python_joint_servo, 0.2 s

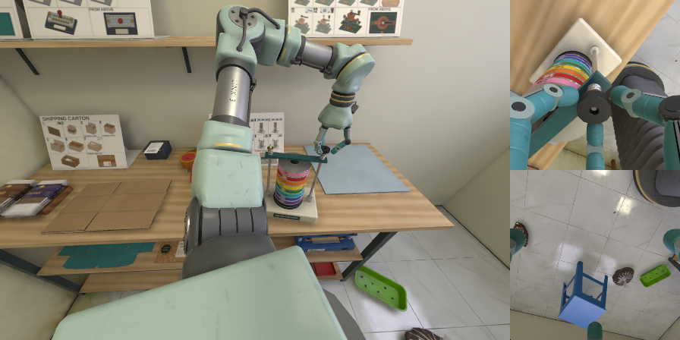R joints -46 85 76 115 -155 165 63, 281 -518 320, 0 0 -100, 42 91 0, 140, tips 0 -79 146, 67 39 146, -68 39 147. L joints -19 124 11 98 -85 90 -55, 411 476 326, 0 0 -100, 74 -67 0, 36, tips 0 26 146, 22 -14 146, -22 -13 146. Torso joints 403. Base. Head 74 41. Camera 48 81 647, 21 73 -66, 96 -28 0
right.servo_j([-0.808, 1.482, 1.332, 2.004, -2.708, 2.872, 1.091])
right.gripper.move(0.140)
right.move_thumb(0.000, -0.079, 0.146)
right.move_index(0.067, 0.039, 0.146)
right.move_middle(-0.068, 0.039, 0.147)
left.servo_j([-0.332, 2.171, 0.188, 1.717, -1.486, 1.572, -0.962])
left.gripper.move(0.036)
left.move_thumb(0.000, 0.026, 0.146)
left.move_index(0.022, -0.014, 0.146)
left.move_middle(-0.022, -0.013, 0.146)
torso.move(0.403)
base.move(0.000, 0.000, 0.000)
head.move(1.285, 0.714)

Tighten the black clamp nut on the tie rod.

right.servo_j([-0.810, 1.482, 1.335, 2.004, -2.711, 2.876, 1.088])
right.move_thumb(0.000, -0.079, 0.147)
left.servo_j([-0.325, 2.180, 0.170, 1.717, -1.469, 1.558, -0.364])
left.gripper.move(0.037)
left.move_thumb(0.000, 0.027, 0.146)
left.move_index(0.023, -0.014, 0.147)
head.move(1.283, 0.714)
